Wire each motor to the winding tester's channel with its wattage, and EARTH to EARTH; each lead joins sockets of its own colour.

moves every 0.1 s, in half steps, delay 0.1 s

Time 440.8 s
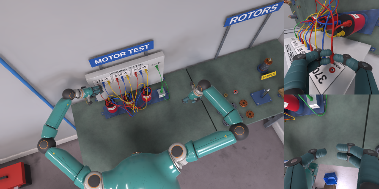C564 R558840397478598503593520530022t500480630i512519631m488519630e606784329 L415828411560569540429570486004t500512630i512492630m488491632e356796317

L496498516494500498500
L496498518494500498500
L494500516496500498500
L496498514
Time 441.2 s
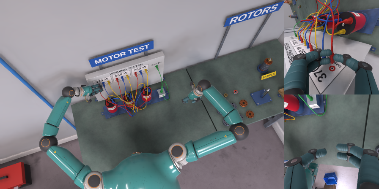C564 R558840397478598503593520530022t500480630i512519631m488519630e606784329 L414828414561570538430570484004t500512630i512492630m488491632e358796320

L496500512
L496500512
L496500512
L496500512
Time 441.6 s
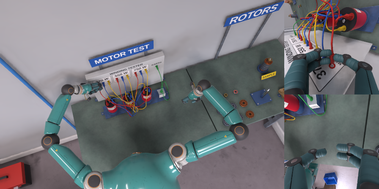C564 R558840397478598503593520530022t500480630i512519631m488519630e606784329 L413828417561570538431570484004t500512630i512492630m488491632e360796322

L496500514t500481486i500514491m500518489
L496500512t500479484i500515490m500519488
Lt500477482i500517489m500521486
hold
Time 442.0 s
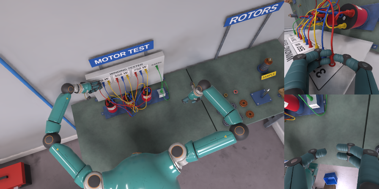C564 R558840397478598503593520530022t500480630i512519631m488519630e606784329 L413828418561570537430570484004t500512630i512492630m488491631e361797324

hold
L496498512
L494498518
L492498522
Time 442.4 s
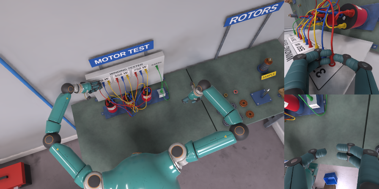C564 R558840396478598503593520530022t500480630i512519631m488519630e606784329 L413828419561570537430570484004t500512630i512492630m488491631e362797324

L492498524
L492500522
L494500516
hold
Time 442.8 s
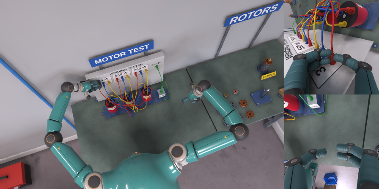C564 R558840396478598503593520530022t500480630i512519631m488519630e606784329 L412828420562570537430570484003t500512630i512492630m488491632e363797326

hold
L496500508
L498500502
L500500500
L500500498
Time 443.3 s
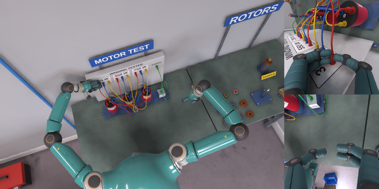C564 R558840397478598503593520530022t500480630i512519631m488519630e606784329 L412828420561570537431570484003t500512630i512492630m488491632e362797325

hold
Lt500479484i500515490m500519488
Lt500482487i500513492m500516490
hold
Lt500480485i500514491m500518488
Lt500478483i500516490m500520487
Li500517489
Lt500484487i500511492m500514490
L500500500t500495495i500500498m500503496
L498496496t500504499i500493500m500494498
L496492492t500505500i500492501m500493499
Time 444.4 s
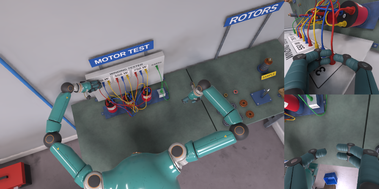C564 R558840397478598503593520530022t500480630i512519631m488519630e606784329 L412828420561570538430570484004t500512630i512492630m488490632e362797325

L492486486t500506500i500492501m500493500
L488482480i500496500m500496500
L484474470t500504500i500496500m500496500
L480470460500502502500
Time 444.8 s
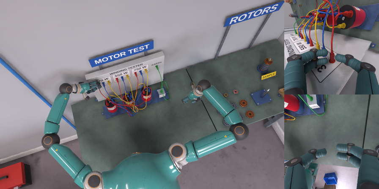C564 R558840397478598503593520530022t500480630i512519631m488519630e606784329 L411825417561570538430570484018t500518629i512483631m488483630e360796322

L475476444502506508500
L469488430502510514500
L457504418504514520500
L449518411506518526500
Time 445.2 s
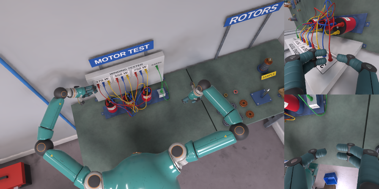C564 R558840397478598503593520530022t500480630i512519631m488519630e606784329 L405820405559572536426566487022t500520630i512481631m488481630e354792312

L443526407506522530500
L443526407504526530500
L443526407502526532500
L443526407502528532500
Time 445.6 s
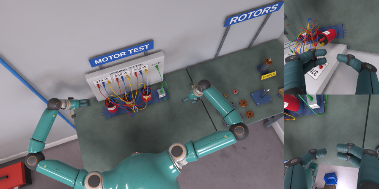C564 R558840397478597503593520530022t500480630i512519631m488519630e606784329 L393825385548582532413549503023t500520630i512481631m488481630e346790295

L443526409502528532500
L445528409500528530500
L445526407498528528500
L443526407496528528500
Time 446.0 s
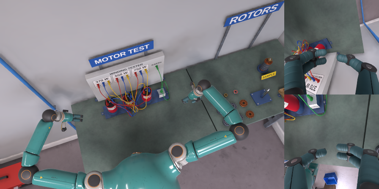C564 R558840397478598503593520530022t500480630i512519631m488519630e606784329 L380831365533591525406528522023t500520630i512481631m488481630e343788278

L445526411496526526500
L447524415496524522500
L455520428496518516500
L465518442496512510500
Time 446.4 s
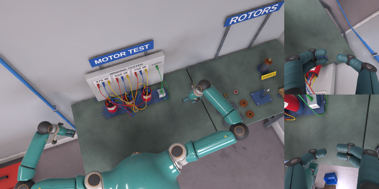C564 R558840397478598503593520530022t500480630i512519631m488519630e606784329 L366838343518597517410509542023t500520630i512481631m488481630e345785257

L474512460498506506500
L484508476e506502476
L492502488e502506490
hold
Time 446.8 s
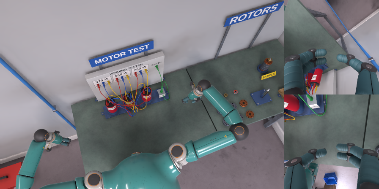C564 R558840397478598503593520530022t500480630i512519631m488519630e606784329 L362840335515598515411507545023t500520630i512481631m488481630e346785251

hold
L500502502
hold
hold
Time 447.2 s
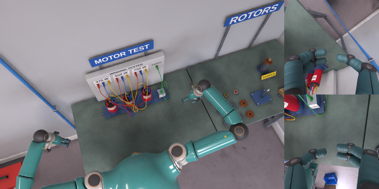C564 R558840397478598503593520530022t500480630i512519631m488519630e606784329 L361840335515598515411507545023t500520630i512481631m488481630e346785251

hold
hold
hold
hold
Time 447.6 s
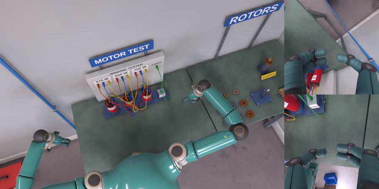C564 R558840397478598503593520530022t500480630i512519631m488519630e606784329 L361840335515598515411507545023t500520630i512481631m488481630e346785251

hold
hold
hold
hold
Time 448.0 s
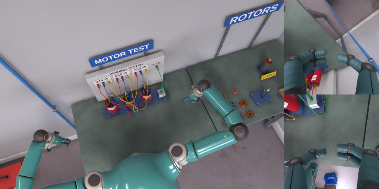C564 R558840397478598503593520530022t500480630i512519631m488519630e606784329 L361840335515598515411507545023t500520630i512481631m488481630e346785251

done
